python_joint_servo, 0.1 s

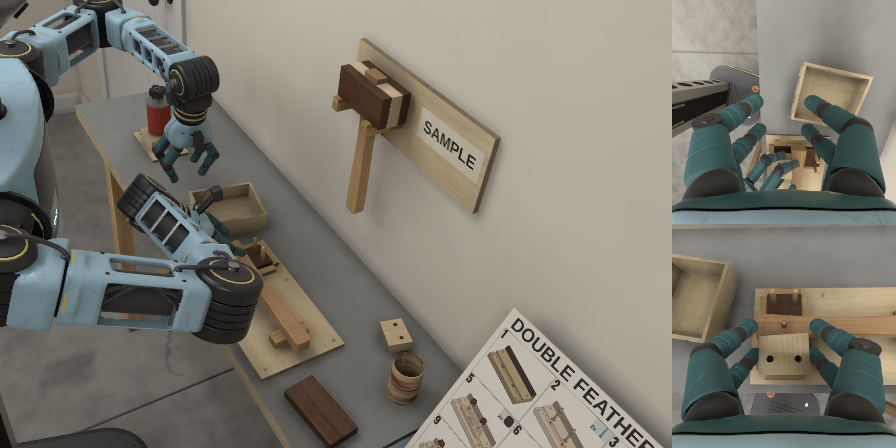R joints 73 7 -104 114 -154 87 8, 395 94 77, 64 19 -74, 28 -96 -1, 53, tips 19 -35 131, 19 35 131, -19 34 131, -19 -35 131. L joints 87 65 -86 132 -91 104 84, 342 249 161, -8 19 -98, 96 29 -2, 42, tips 19 29 131, 19 -29 131, -19 -29 131, -19 29 131. Torso joints 738. Base. Camera 225 -864 954, 29 72 -63, 95 -29 11
right.servo_j([1.273, 0.118, -1.811, 1.987, -2.691, 1.522, 0.142])
right.gripper.move(0.053)
right.move_thumb(0.019, -0.035, 0.131)
right.move_index(0.019, 0.035, 0.131)
right.move_middle(-0.019, 0.034, 0.131)
right.move_ring(-0.019, -0.035, 0.131)
left.servo_j([1.510, 1.138, -1.503, 2.305, -1.588, 1.807, 1.462])
left.gripper.move(0.042)
left.move_thumb(0.019, 0.029, 0.131)
left.move_index(0.019, -0.029, 0.131)
left.move_middle(-0.019, -0.029, 0.131)
left.move_ring(-0.019, 0.029, 0.131)
torso.move(0.738)
base.move(0.000, 0.000, 0.000)

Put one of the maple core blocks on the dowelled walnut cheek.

right.servo_j([1.280, 0.111, -1.850, 1.971, -2.698, 1.493, 0.174])
right.move_middle(-0.019, 0.019, 0.128)
right.move_ring(-0.019, -0.020, 0.128)
left.servo_j([1.510, 1.139, -1.504, 2.305, -1.589, 1.806, 1.462])
